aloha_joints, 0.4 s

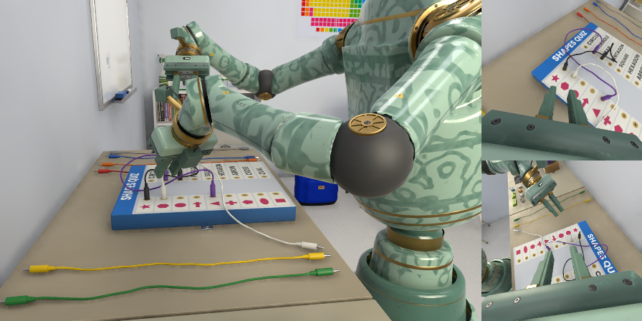R joints 67 39 -36 95 129 -103 -8, 547 -139 251, 6 74 -67, 100 -9 0, 31. L joints 65 42 -62 106 83 -64 17, 566 88 133, 40 -58 -71, -83 -56 -1, 22. Torso joints 262. Base. Camera 471 857 359, -6 -96 -26, -100 6 1
[1.143, 0.728, -1.078, 1.847, 1.449, -1.119, 0.300, 0.20, 1.167, 0.674, -0.627, 1.659, 2.250, -1.790, -0.148, 0.28, 0.262, 0.000, 0.000, 0.000]

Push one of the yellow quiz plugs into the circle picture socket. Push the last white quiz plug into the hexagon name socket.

[1.142, 0.727, -1.078, 1.845, 1.450, -1.118, 0.298, 0.20, 1.167, 0.673, -0.628, 1.658, 2.249, -1.790, -0.148, 0.28, 0.262, 0.004, -0.017, 0.087]
